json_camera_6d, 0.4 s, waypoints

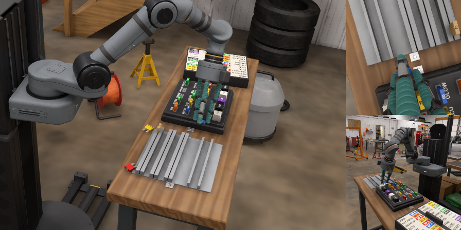R 99 12 1557, -19 97 18, -94 -13 -31, 35. Base. Camera 927, 11 -83 -55
{"arm": {"position": [0.099, 0.012, 1.557], "rotation": [0.273, 0.227, -0.935, -0.943, -0.131, -0.307], "gripper": 0.035}, "base": [0.000, 0.000, 0.000]}

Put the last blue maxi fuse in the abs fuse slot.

{"arm": {"position": [0.092, 0.018, 1.570], "rotation": [0.327, 0.211, -0.921, -0.924, -0.133, -0.358], "gripper": 0.031}, "base": [0.000, 0.000, -0.001]}
